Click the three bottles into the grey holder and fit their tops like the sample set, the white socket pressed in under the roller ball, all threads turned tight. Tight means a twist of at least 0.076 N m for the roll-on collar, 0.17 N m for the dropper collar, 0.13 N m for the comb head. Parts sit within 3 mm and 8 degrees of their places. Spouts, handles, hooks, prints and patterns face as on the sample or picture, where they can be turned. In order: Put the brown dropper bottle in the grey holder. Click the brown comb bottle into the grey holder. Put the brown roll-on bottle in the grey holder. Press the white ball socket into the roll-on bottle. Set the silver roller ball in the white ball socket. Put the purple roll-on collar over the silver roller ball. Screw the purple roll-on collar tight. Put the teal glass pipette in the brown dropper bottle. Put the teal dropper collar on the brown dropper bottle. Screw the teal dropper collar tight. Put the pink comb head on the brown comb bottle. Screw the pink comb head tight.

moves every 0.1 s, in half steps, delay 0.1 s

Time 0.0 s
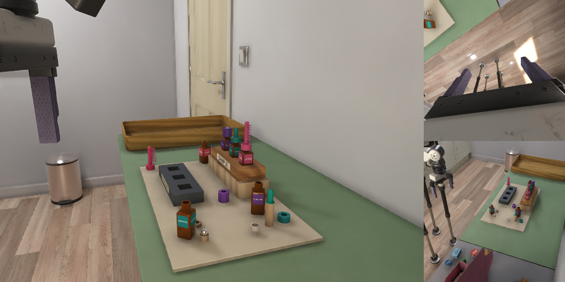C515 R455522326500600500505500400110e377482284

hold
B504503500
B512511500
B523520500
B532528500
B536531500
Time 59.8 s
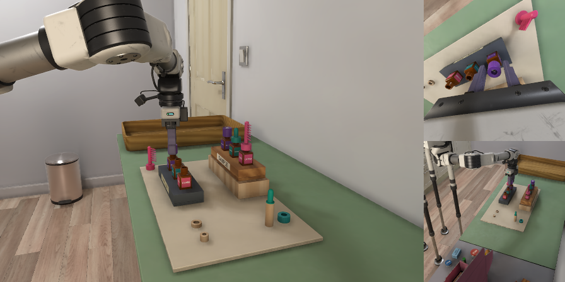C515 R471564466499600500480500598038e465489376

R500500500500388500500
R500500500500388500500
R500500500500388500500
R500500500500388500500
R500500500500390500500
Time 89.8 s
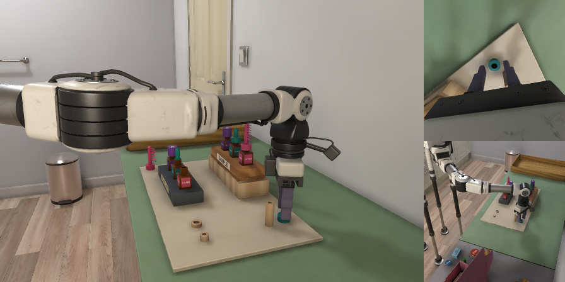C515 R538581407500600501492501400039e463517355

hold
hold
R500500500500500500483
hold
hold
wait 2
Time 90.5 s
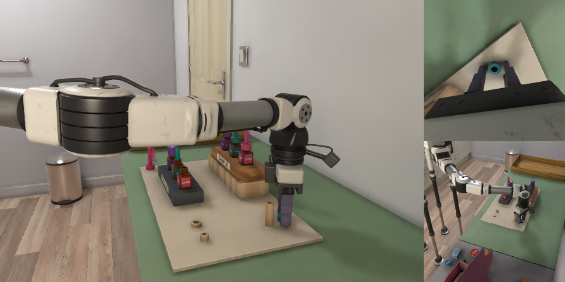C515 R538583407500600501492501400039e463518355

hold
hold
hold
R498474504500498500496
R494446512500494500500
R482424527500486500500e502470496
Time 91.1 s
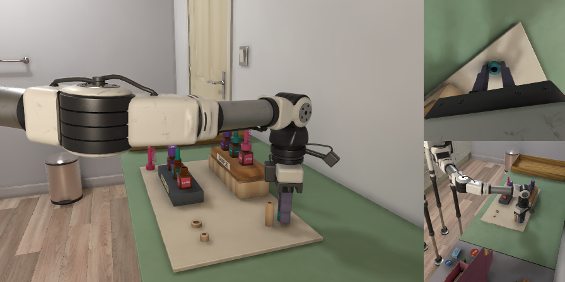C515 R538581407500600501492501400026e463517355

R469418543500476500500
R458422556500468500500
R449432564498462501500
R439442566498458501500
R433450568501454502500
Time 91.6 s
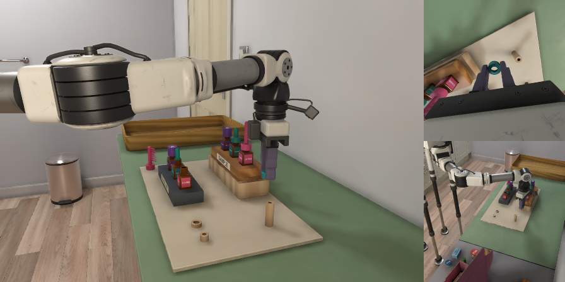C515 R529561419500600500516500401026e463508356

R427458567501452502500
R423464565500452500500
R417472560500450500500
R412476556501450502500
R409482551501450502500
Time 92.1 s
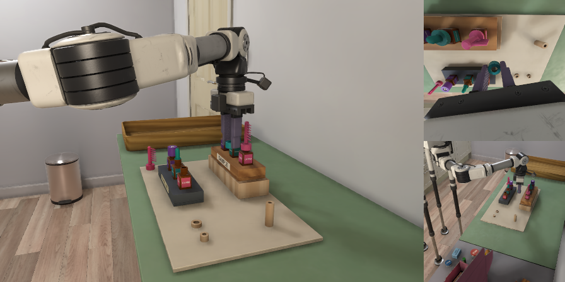C515 R508550436501600500558500418026e464502358

R406490548498448501500
R403500543498450501500
R405510534501454502500
R430522522501466502500
R457528512500478500500
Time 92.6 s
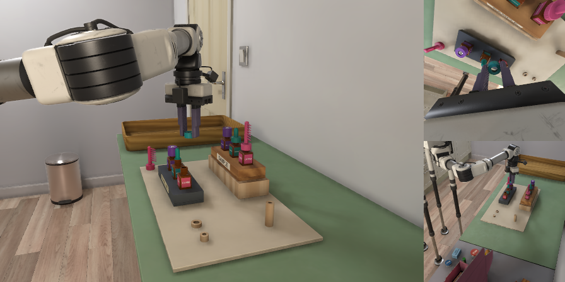C515 R483548448500600500589500454026e464502360

R480520506
R494506502501498502500
hold
R502500499
hold
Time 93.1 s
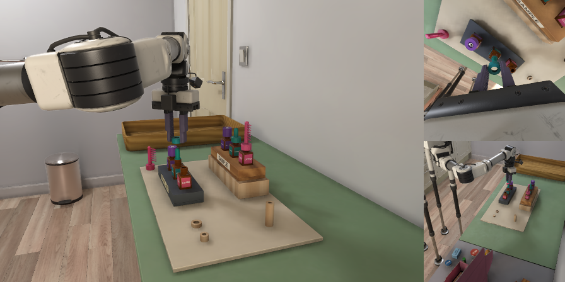C515 R477552450500600501593501463026e465504360

hold
hold
R502502499
hold
R500500500
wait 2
R500512500
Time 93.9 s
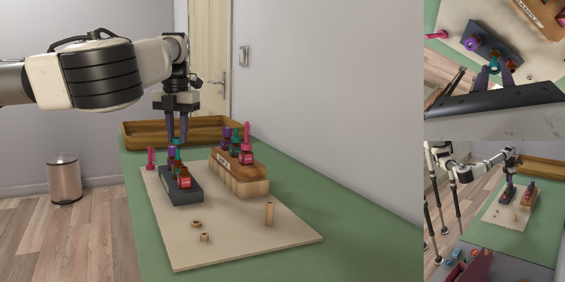C515 R477552450500600501593501462026e465504360

R498528501
R498544501
R500552500
R502544499
R502526499e501520502
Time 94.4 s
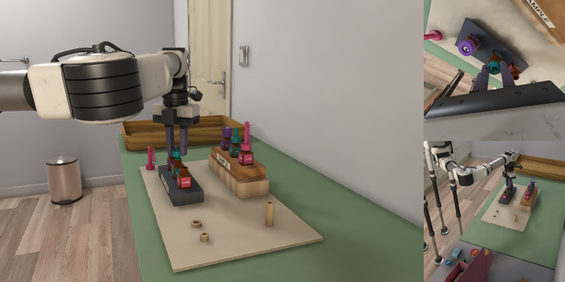C515 R477562450499600501593501462026e465508360

R500510500
hold
hold
R500506500500536500500
R500506500500574500500
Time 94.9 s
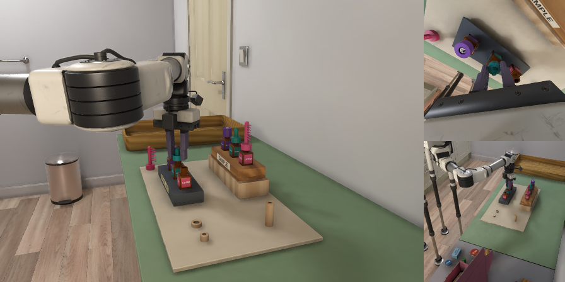C515 R477564450500600501591501460026e465510360

R500506500500596500500
R500506500498608501500
R500506500498612501500
R500504500500612500500
R500504500500612500500e500502500
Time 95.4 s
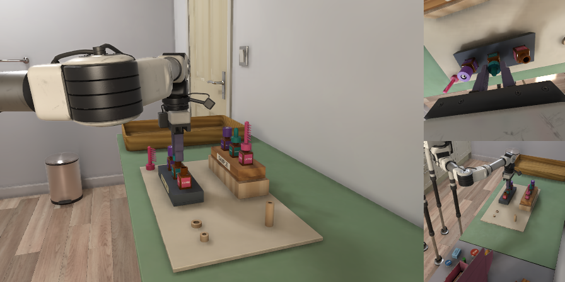C515 R477564450500600501522501402026e465509360

R500504500498614501500
R500504500498614501500
R498502501500612500500
R500502500500612500500
R500502500501614502500
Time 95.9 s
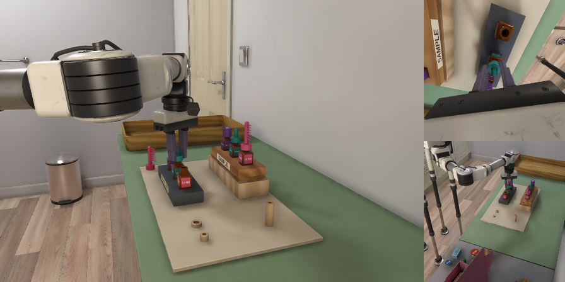C515 R477564450500600500426500432026e465507360

R500502500501612502500
R498500501500612500500e500498500
R498500501500612500500
R500500500501612502500
R500500500501612502500
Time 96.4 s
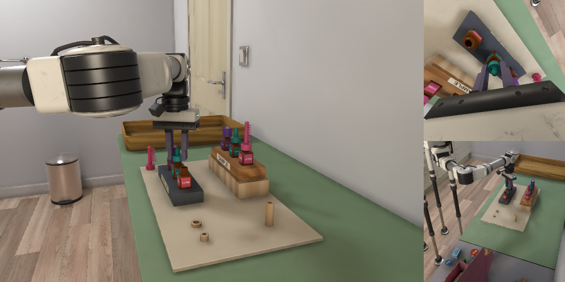C515 R477564450500600500405500531026e465506360

R500500500500612500500
R498500501501610502500
R498500501501610502500
R498500501500612500500e500498500
R500500500500612500500
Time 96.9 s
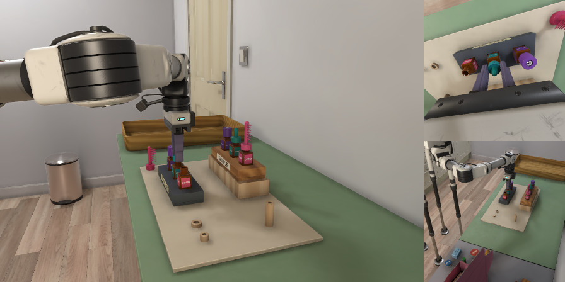C515 R477564450500600500478500598026e464502360

R500500500503612501500
R500500500502612499500
R500500500500612500500
R500500500500610500500
R500500500500602500500
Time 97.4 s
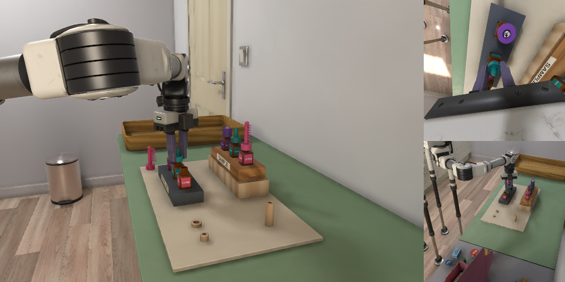C515 R477564450499600500574500568026e464500360

R500500500500586500512
R500500500500552500500
hold
hold
hold
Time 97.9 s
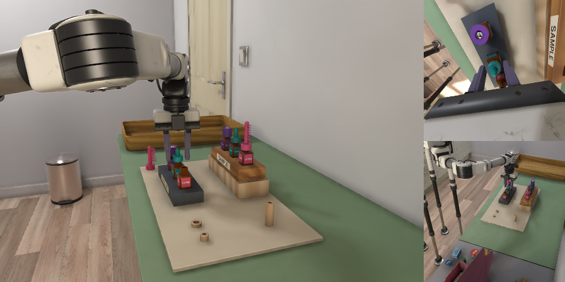C515 R477564450499600500597501522038e464497360

hold
R500500500500492500500
R500500500500454500500
R500500500500414500500
R500500500500394500500
R500502500502390499500e502522496
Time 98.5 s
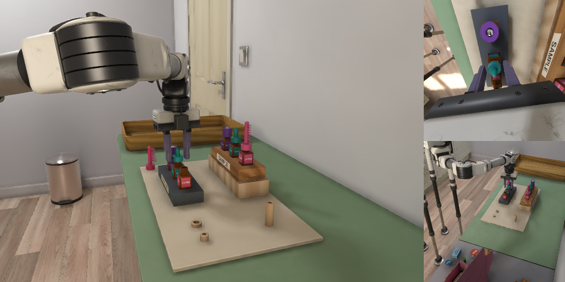C515 R477564450499600500585500553038e464498360

R500502500502388499500
R500500500500388500500
R500500500500388500500
R500500500500390500500
R500500500499390498500
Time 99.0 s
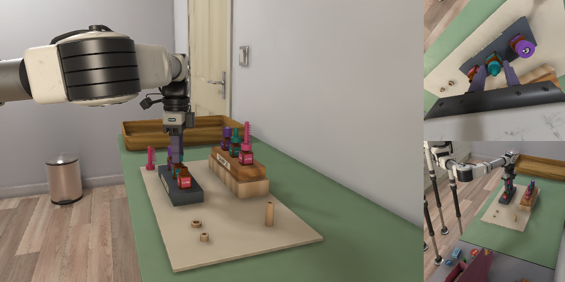C515 R477564450499600501497499600038e464502360

R500500500499388498500
R500500500500388500500e501514497
R500500500500388500500
R500500500500388500500
R500500500500388500500
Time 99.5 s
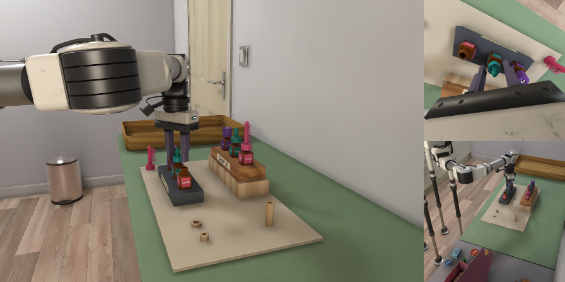C515 R477564450500600500412500548038e465505360

R500500500500390500500
R500500500500390500500
R500500500500388500500e501512502
R500500500500388500500
R500500500500390500500
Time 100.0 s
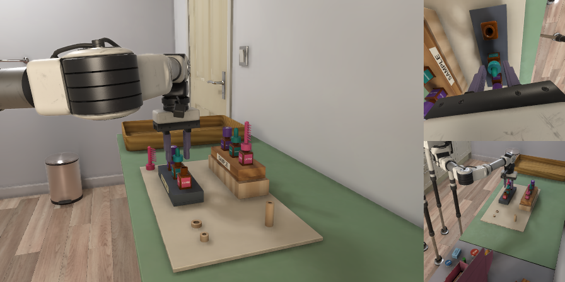C515 R477564450500600500415500448038e465507360

R500500500500398500500
R500500500500436500500
R500500500500476500500
hold
R500500500500500500484
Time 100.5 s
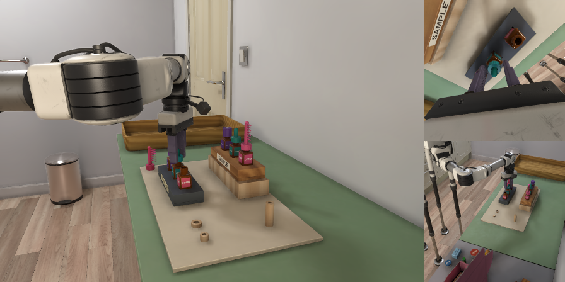C515 R477564450500600501469500405038e465508359

hold
hold
hold
hold
hold
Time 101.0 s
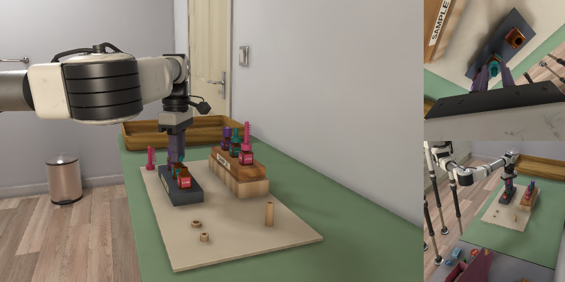C515 R477564450500600501469500405025e465508360

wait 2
R500500500500546500500
R500500500500592500500
R500500500500610500500e500498500
R500500500500612500500
R500500500500612500500
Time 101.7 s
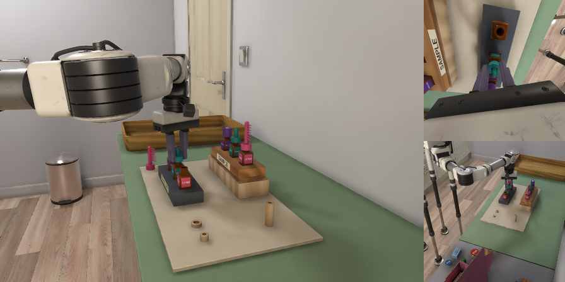C515 R477565450500600500418500443025e465507360

R500500500500612500500
R499500498500612500500
R499500498500610500500e500500500
R498500501500610500500
R498500501500612500500
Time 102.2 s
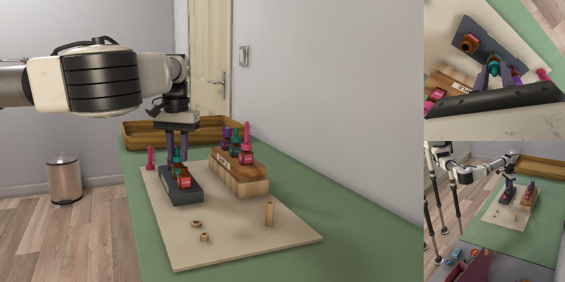C515 R477565450500600500409500542025e465506360

R498500501500612500500
R498500501501612502500
R498500501501612502500
R498500501500612500500
R498500501500610500500
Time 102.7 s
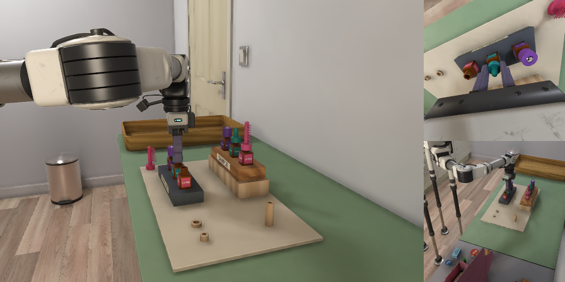C515 R477565450500600500492500600025e464503360

R498500501500610500500
R498500501500612500500
R498500501502612499500e499496498
R498500501502610499500
R498500501502602499512
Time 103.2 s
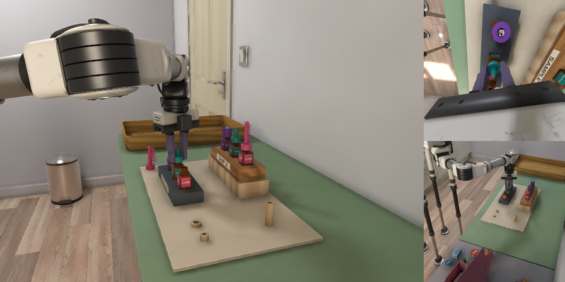C515 R477565450500600500582500557025e464500360

R498500501500564500500
R498500501500524500500
hold
hold
hold
hold
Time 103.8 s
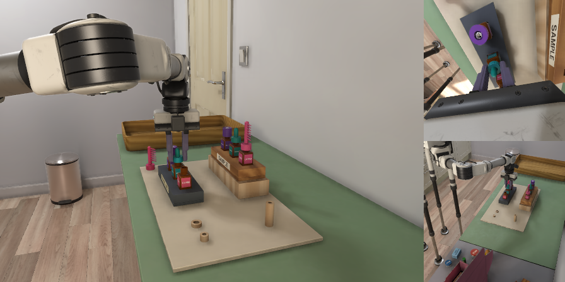C515 R477565450500600500598500521025e464499360

hold
hold
hold
R502500499500492500500
R500500500500454500500
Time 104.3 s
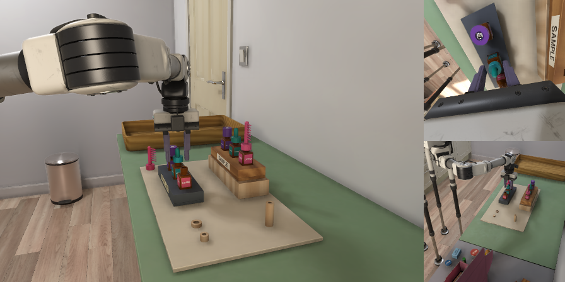C515 R477565450500600500597500522037e464499360

R500500500500414500500
R500500500500394500500
R500500500500390500500
R500500500500388500500
R500500500500388500500e502518499
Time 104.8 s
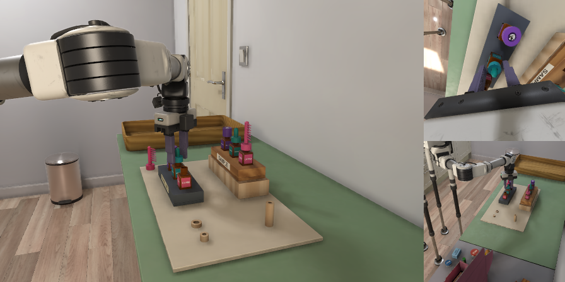C515 R477565450500600500548500588037e464501360

R500500500500388500500
R500500500500390500500
R502500499500390500500
R500500500500388500500
R500500500500388500500
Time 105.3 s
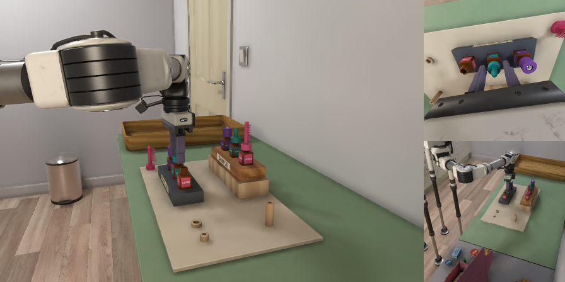C515 R477565450500600500449500586037e464504360

R500500500500388500500
R500500500500388500500
R500500500500388500500e501512497
R500500500500390500500
R500500500500390500500
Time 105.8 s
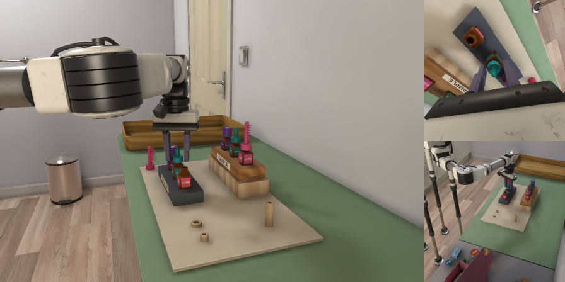C515 R477565450500600500400500498037e465506360

R500500500500388500500
R500500500500388500500
R500500500500390500500
R500500500500398500500e501514502
R500500500500436500500
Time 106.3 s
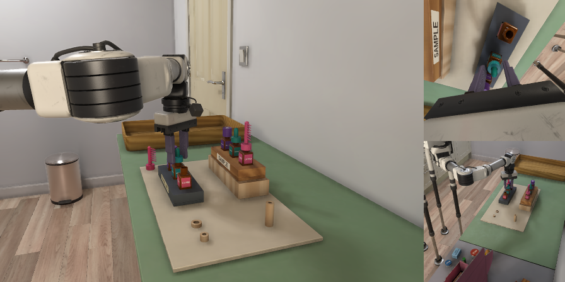C515 R477565450500600500450500413037e465508360

hold
R500502500500496500500
R500500500500500500485
R500500500
hold
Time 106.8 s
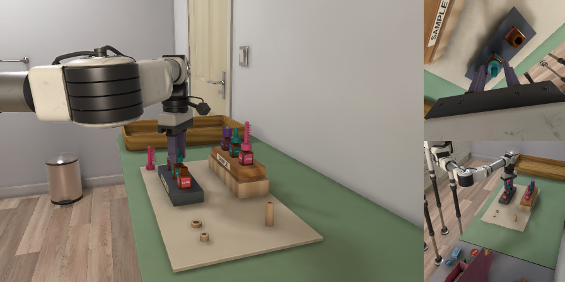C515 R477565450500600501468500405037e465509360

hold
hold
hold
R500500500500544500496
R500500500500590500500
R500500500500608500500
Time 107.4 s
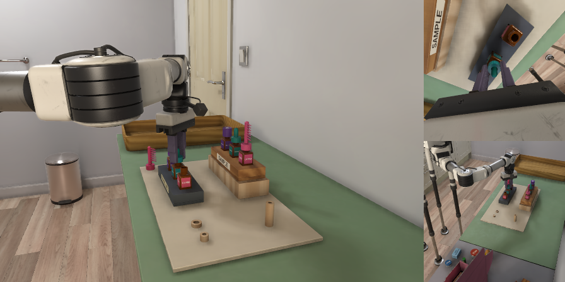C515 R477565450500600500447500415026e465509360

R500500500500610500500
R500500500500612500500
R500500500501612502500
R500500500501612502500
R500500500500612500500
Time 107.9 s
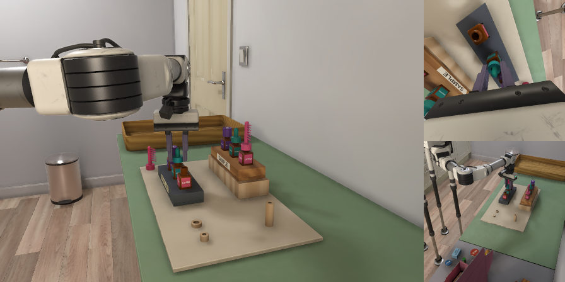C515 R477565450500600500400500502026e465507360

R497500499500610500500
R497500499501610502500e499496498
R498500501501612502500
R498500501501612502500
R498500501501612502500
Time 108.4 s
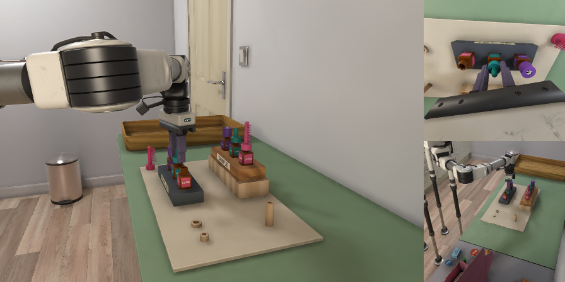C515 R477565450500600500452500588026e465504360

R498500501501612502500e500500500
R498500501501612502500
R498500501502610499500
R498500501502610499500
R498500501503612501500
